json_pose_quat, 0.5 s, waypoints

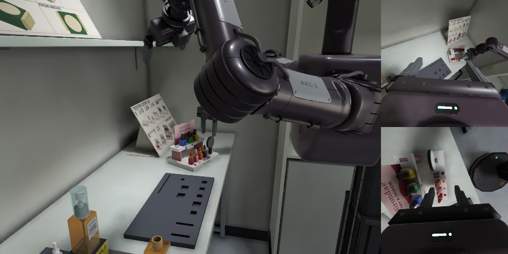R 458 -401 165, 2 -6 -100, -90 43 -5, 50. L 509 67 544, 43 -65 -62, -63 -71 31, 110. Base. Camera 264 804 559, 22 -93 -29, -97 -23 0
{"right": {"position": [0.458, -0.401, 0.165], "rotation": [0.008, 0.534, -0.845, 0.032], "gripper": 0.050}, "left": {"position": [0.509, 0.067, 0.544], "rotation": [0.278, 0.862, -0.260, 0.335], "gripper": 0.110}, "base": [0.000, 0.000, 0.000]}

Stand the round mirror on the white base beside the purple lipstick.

{"right": {"position": [0.433, -0.294, 0.175], "rotation": [0.062, 0.534, -0.842, 0.051]}, "left": {"position": [0.509, 0.068, 0.544], "rotation": [0.279, 0.861, -0.260, 0.336]}}
